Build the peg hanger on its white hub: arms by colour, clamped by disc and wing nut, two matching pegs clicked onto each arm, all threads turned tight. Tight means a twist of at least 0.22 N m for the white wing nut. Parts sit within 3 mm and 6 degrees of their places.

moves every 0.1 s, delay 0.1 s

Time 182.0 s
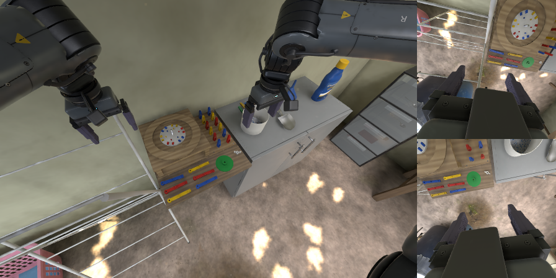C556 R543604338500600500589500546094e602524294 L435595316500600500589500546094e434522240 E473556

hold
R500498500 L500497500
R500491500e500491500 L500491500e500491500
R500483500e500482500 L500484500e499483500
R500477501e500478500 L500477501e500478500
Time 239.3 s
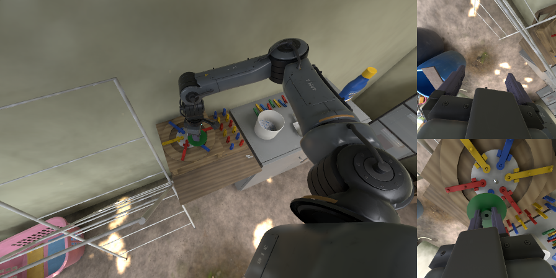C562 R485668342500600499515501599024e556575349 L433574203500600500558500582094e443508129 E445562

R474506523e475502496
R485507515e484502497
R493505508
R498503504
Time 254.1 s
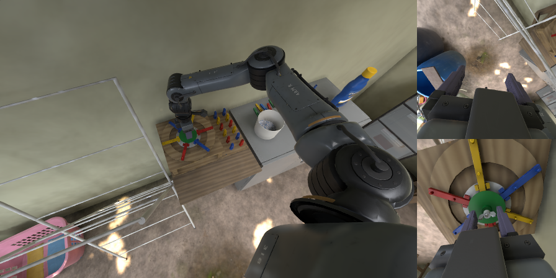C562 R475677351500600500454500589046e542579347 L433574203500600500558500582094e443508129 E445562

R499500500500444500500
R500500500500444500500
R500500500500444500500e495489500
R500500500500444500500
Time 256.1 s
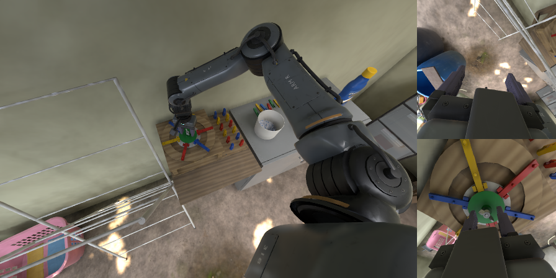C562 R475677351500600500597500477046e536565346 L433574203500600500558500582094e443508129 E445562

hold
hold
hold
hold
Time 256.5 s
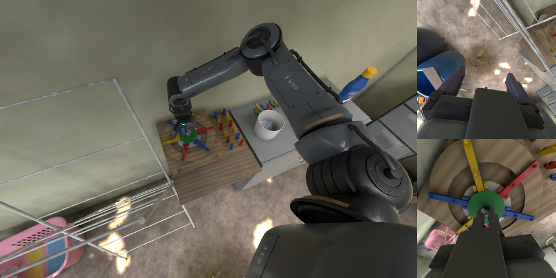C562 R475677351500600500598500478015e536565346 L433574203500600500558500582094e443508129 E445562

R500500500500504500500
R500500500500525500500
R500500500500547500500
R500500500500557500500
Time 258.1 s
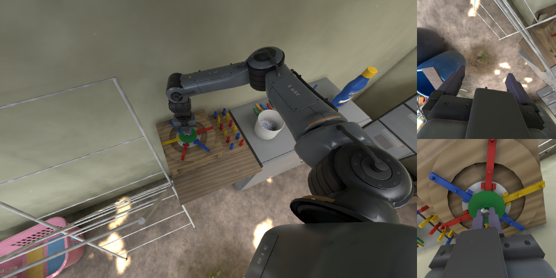C562 R475677351501600500400501501015e542580347 L433574203500600500558500582094e443508129 E445562

R500500499500559501500
R500500500500559500500
R500500500499559500500e499502499
R500500500499559500500e499497500
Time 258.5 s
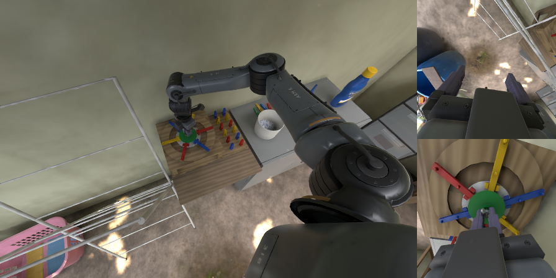C562 R475677351500600500438500578015e544584346 L433574203500600500558500582094e443508129 E445562

R499500500500559500500
R499500500500559500500e499500500
R499500500500559500500
R499500500500558500500e500499500
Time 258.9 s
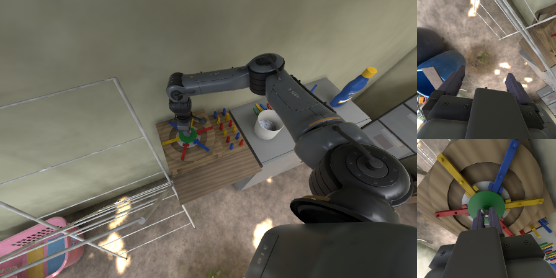C562 R475678351500600500522500598015e543584346 L433574203500600500558500582094e443508129 E445562

R500500500500559500500e499496501
R500500500500559500500
R500500500500555500500
R500500500500534500500
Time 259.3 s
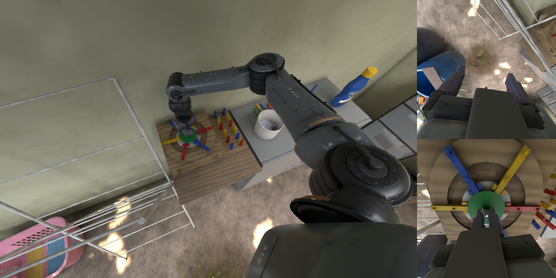C562 R475677351500600500589500545015e543584346 L433574203500600500558500582094e443508129 E445562

R500500500500512500500
hold
hold
R500500501500499500531
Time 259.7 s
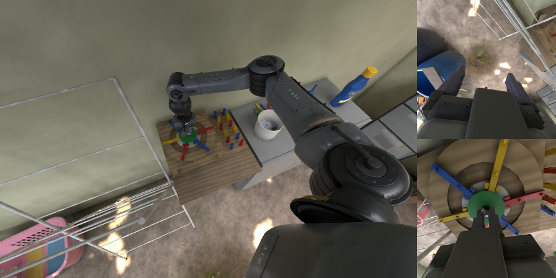C562 R475677351500600500597500526015e544585346 L433574203500600500558500582094e443508129 E445562

R500500501500497500500
R500500500500490500500
R500500500500481500500
R500500500500465500500
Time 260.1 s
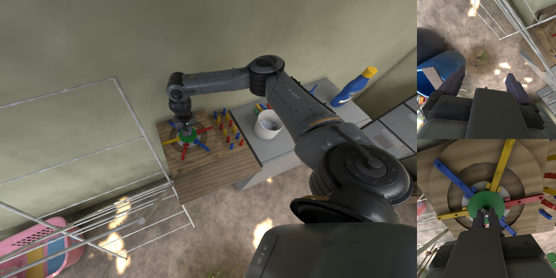C562 R475677351500600500593500537016e544585346 L433574203500600500558500582094e443508129 E445562

R500500500500450500500e497490501
R499500500500444500500
R499499500500443501500
R500500500500443501500
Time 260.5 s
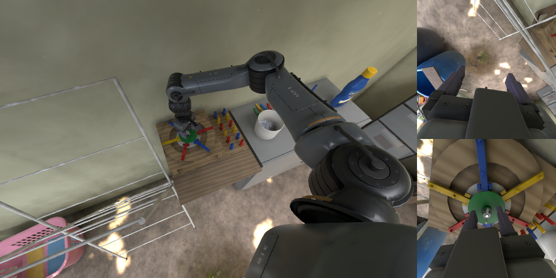C562 R475677351500600500544500590046e543582346 L433574203500600500558500582094e443508129 E445562

R501500500501443500500
R500500500501443500500e495489501
R499500500500443500500
R500499500500443500500
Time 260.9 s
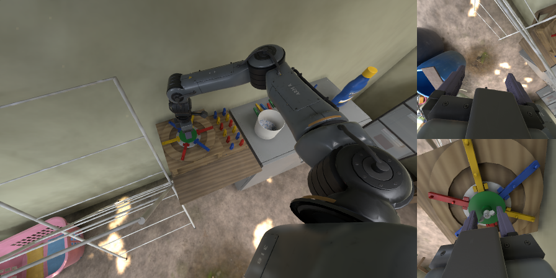C562 R475677351500600500460500592046e542578347 L433574203500600500558500582094e443508129 E445562

R501500500500443500500
R500500500500443500500e494489500
R500500500500443500500
R499500501500444500500
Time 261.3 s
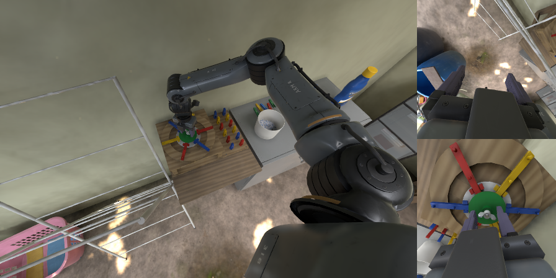C562 R475677351500600500404500529046e540574347 L433573203500600500558500582094e443508129 E445562

R500500500500443500500
R500500500500443500500e494489499
R501500500500443500500
R500500500500443501500
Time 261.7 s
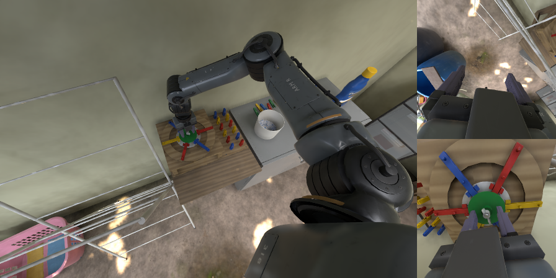C562 R475678351500600500416500446046e538571346 L433574204500600500558500582094e443508129 E445562

R500500499500443501500
R500500500501443500500e497495499
R500500500501443500500e500500500
R500500500500443500500
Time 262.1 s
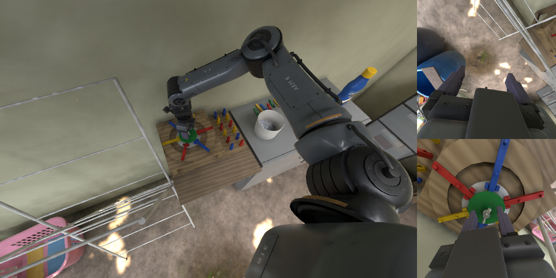C562 R475677351500600500487500401046e537567346 L433574203500600500558500582094e443508129 E445562

R501500501500444500500e500499500
R499499500500443500500e500501500
R500500500500443500500e501503500
R500500500500443500500
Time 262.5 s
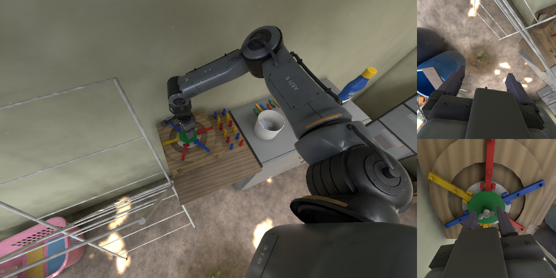C562 R475677351500600500567500426046e537567346 L433574203500600500558500582094e443508129 E445562

R501500500500447500467
R500500500500467500500
R500500500500489500500
hold
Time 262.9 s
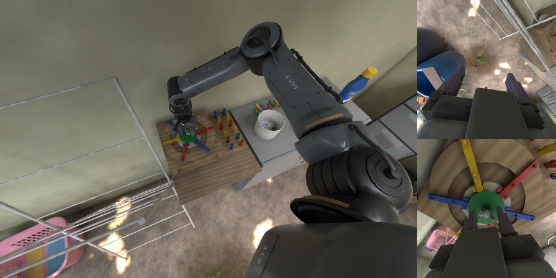C562 R475677351500600500597500478046e536565346 L433574203500600500558500582094e443508129 E445562

R500500500500500500500
hold
hold
hold
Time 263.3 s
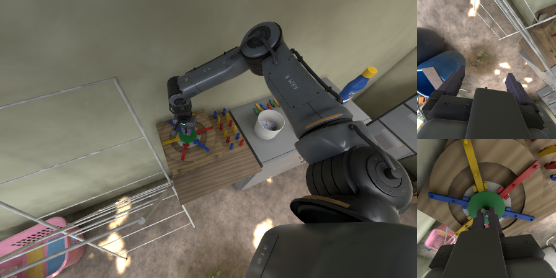C562 R475677351500600500598500478015e536565346 L433574203500600500558500582094e443508129 E445562

R500500500500504500500
R500500500500525500500
R500500500500547500500
R500500500500557500500
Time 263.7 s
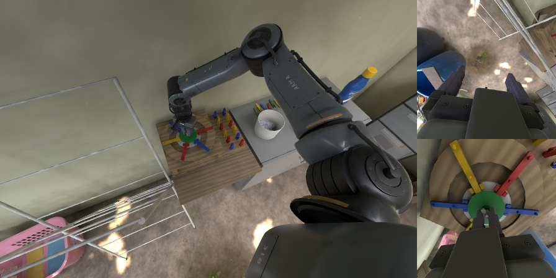C562 R475677351500600500589500454015e536566346 L433574203500600500558500582094e443508129 E445562

R500500500500559500500
R500500500500559500500
R500500500500558500500e503510501
R500500500500558500500
